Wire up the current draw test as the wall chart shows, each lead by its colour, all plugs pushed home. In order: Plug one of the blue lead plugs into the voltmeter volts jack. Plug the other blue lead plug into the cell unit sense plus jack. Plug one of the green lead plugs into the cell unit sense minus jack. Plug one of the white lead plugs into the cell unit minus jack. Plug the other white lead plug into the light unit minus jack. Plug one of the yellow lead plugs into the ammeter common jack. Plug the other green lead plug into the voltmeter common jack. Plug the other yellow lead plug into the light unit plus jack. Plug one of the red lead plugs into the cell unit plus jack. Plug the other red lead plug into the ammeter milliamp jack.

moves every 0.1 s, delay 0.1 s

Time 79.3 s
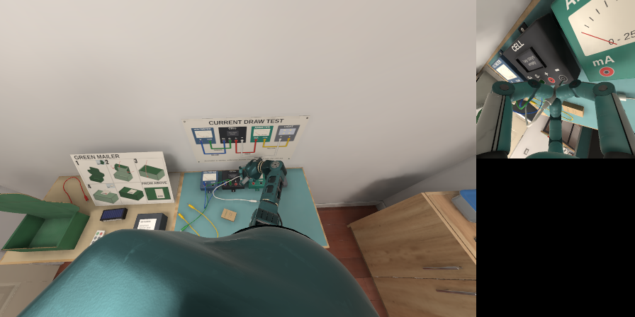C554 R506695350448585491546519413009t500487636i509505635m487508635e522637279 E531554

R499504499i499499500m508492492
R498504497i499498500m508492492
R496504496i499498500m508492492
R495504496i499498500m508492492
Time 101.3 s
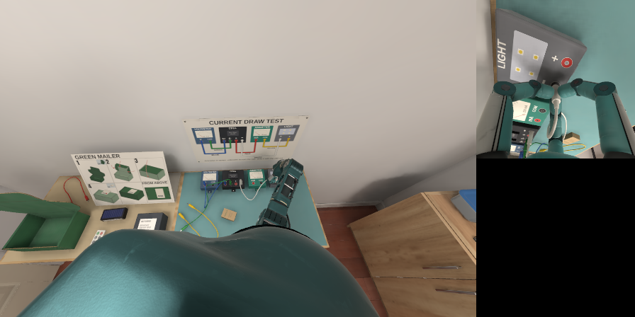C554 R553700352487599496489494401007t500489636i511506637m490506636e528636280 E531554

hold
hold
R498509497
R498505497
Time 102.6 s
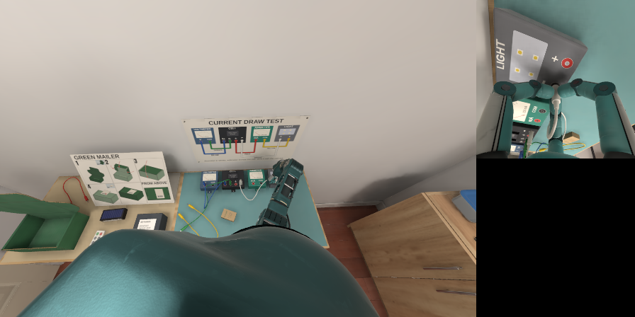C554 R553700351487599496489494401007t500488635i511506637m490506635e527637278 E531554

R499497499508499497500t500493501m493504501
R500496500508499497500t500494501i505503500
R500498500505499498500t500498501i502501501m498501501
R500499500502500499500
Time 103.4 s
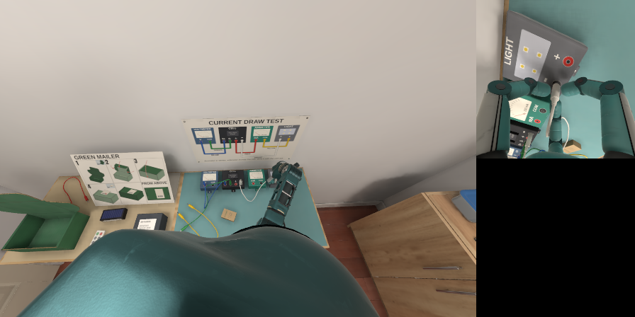C554 R552698351492599506491505401018t500483637i515509637m485509637e524640272 E531554

Rt500505500i495497500m504497500
Rt500500499i495497500m504497500
Rt500500499i499499499m501500499
Rt500507495i490494492m510494493
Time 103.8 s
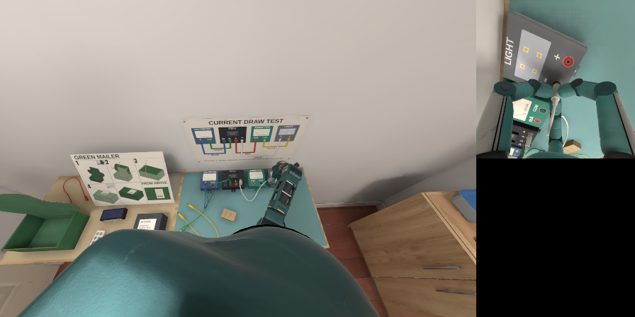C554 R552698351492599506491505401009t500486637i511506638m489507637e524640272 E531554

Rt500515490i482490483m518490484
R500501500t500519485i477486476m523487477
R500504500
R499508500
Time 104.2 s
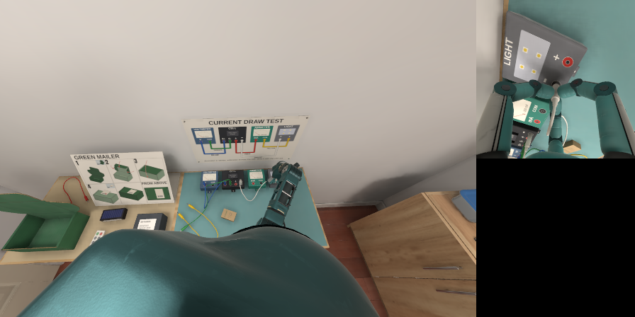C554 R553698351492599506490505401007t500489636i510506636m490506636e524640272 E531554

R499512500
R499515500
R499516500
R499516500
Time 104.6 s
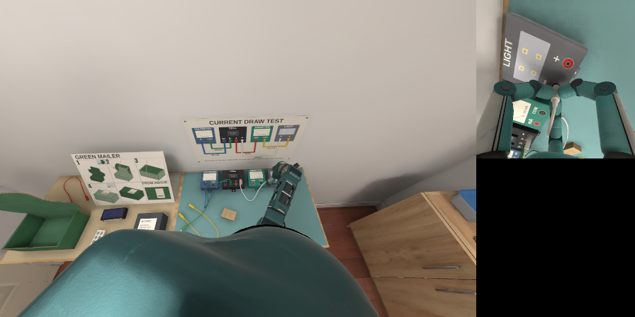C554 R553700352492599507490506401007t500489635i510506636m490506635e525640274 E531554

hold
R499511499
R499508499
R499504499
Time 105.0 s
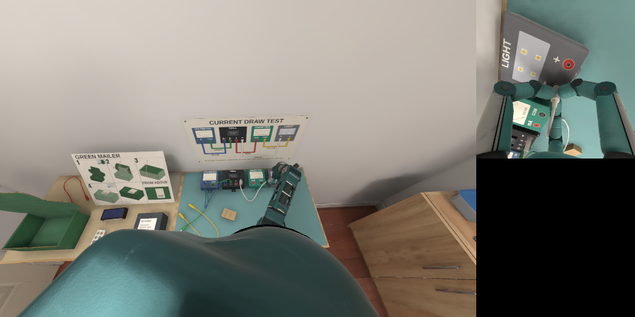C554 R553700352492599506490506401007t500489635i511506635m489506635e525640274 E531554

R499501499
R499499499
hold
hold
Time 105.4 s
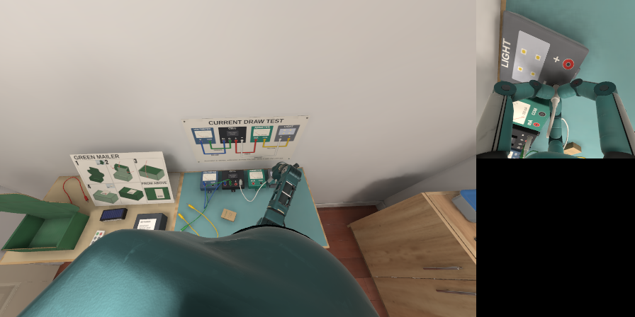C554 R553700351492600505491505401007t500489635i510506636m490506636e524640272 E531554

Rt500517487i477487478m522487479
Rt500512490i482490484m517490485
Rt500502497i494496494m506497495
Rt500495501i503502500m497502500
Rt500494501i504503500m496503501
Rt500495502i505503501m495503502
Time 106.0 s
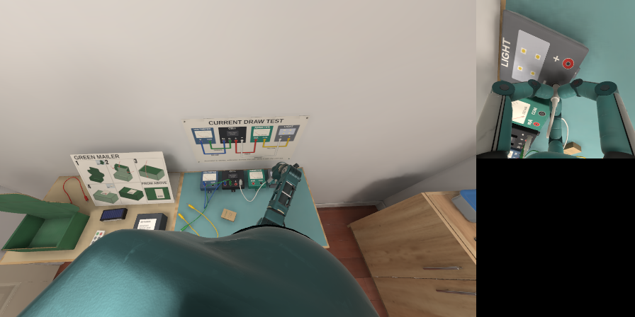C554 R552700351492599506491505401010t500486635i511506636m489507635e524640272 E531554

Rt500497501m497502501
Rt500499500i501501500
R501497501t500498500i502501500m498501500
R500485501t500493500i506504500m494504500
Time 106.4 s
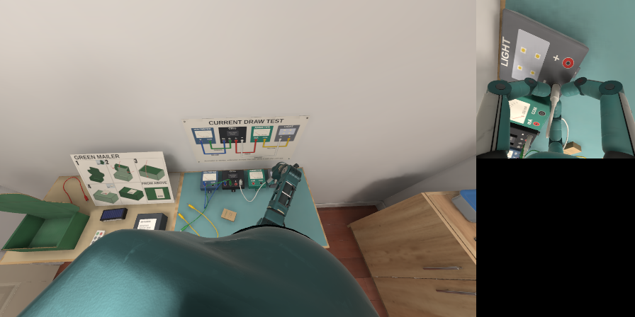C554 R552700351492599506491505401018t500483637i515509636m485509637e524640272 E531554

R500470501t500487501i511506500m489506500
R500455503500499500500t500486502i513507502m487507502
R500444506501498500500
R498436507501497500500
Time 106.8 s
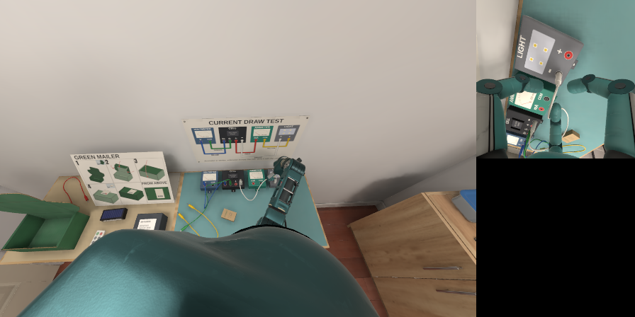C554 R553682352492599507492506401047t500468638i527516638m473516638e525639274 E531554

R493433505501494499500m498501500
R483436502503487496500
R472444500504480493500
R462463500506474491500
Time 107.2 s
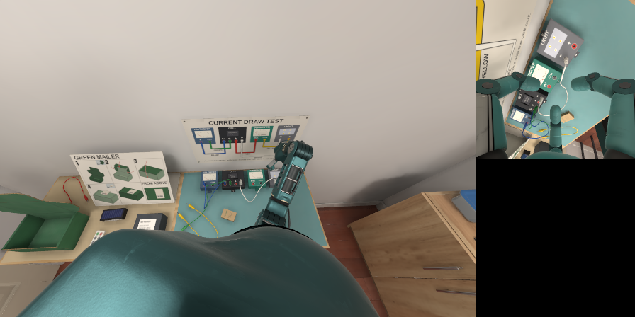C554 R546656353496599510509511401050t500466639i529517638m471517638e525636280 E531554

R456482502507470491500
R452496501507468491500
R451499501507468491500t500503498i498499498m502499498
R448499499507468492500t500509498i493496498m507496498
